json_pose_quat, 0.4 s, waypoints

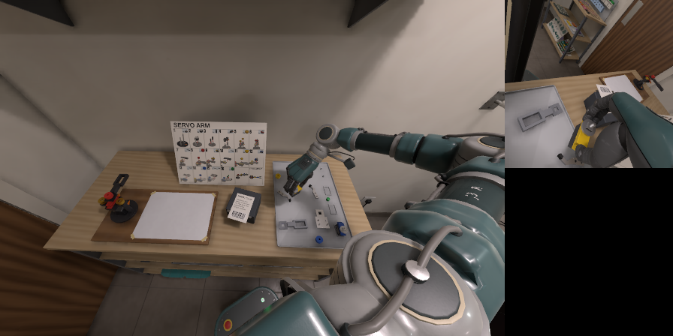R 349 -363 148, 0 4 -100, -7 100 4, 36, tips 15 22 124, 24 73 125, 6 73 125, -10 43 56, -22 42 51. Base. Head -29 50. Camera 119 -44 694, 56 -31 -77, -49 -87 0
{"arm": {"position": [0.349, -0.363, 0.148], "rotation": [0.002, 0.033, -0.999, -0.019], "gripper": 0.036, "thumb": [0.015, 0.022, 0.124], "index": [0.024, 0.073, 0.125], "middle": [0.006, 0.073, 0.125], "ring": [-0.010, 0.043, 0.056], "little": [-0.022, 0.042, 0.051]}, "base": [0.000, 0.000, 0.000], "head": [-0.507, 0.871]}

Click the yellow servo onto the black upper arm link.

{"arm": {"position": [0.365, -0.339, 0.155], "rotation": [-0.004, -0.034, -0.999, -0.022], "gripper": 0.021, "thumb": [0.017, 0.038, 0.120], "index": [0.023, 0.065, 0.123], "middle": [0.006, 0.066, 0.123], "ring": [-0.011, 0.043, 0.055], "little": [-0.021, 0.041, 0.051]}, "head": [-0.506, 0.872]}
